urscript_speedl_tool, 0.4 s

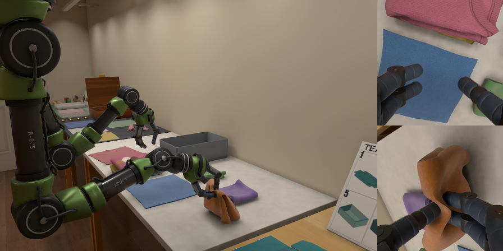R 74 433 980, 53 79 29, -76 60 -25, 1, tips 0 -8 141, 12 11 145, -12 11 144. L -188 360 1337, 6 100 4, 71 -7 70, 40, tips 0 29 145, 12 -28 147, -12 -28 147. Base. Camera 538, -1 21 98, 100 3 0

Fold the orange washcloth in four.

speedl(in_tool([0.015, 0.094, -0.001, -0.02, 0.01, 0.00]), a=5) # right
rq_move(255) # right
set_thumb([0.000, 0.000, 0.000]) # right
set_index([0.000, 0.000, 0.000]) # right
set_middle([0.000, 0.000, 0.000]) # right
speedl(in_tool([0.000, 0.000, 0.000, 0.00, 0.00, 0.00]), a=5) # left
rq_move(174) # left
set_thumb([0.000, 0.000, 0.000]) # left
set_index([0.000, 0.000, 0.000]) # left
set_middle([0.000, 0.000, 0.000]) # left
set_base([0.000, 0.000, 0.000])
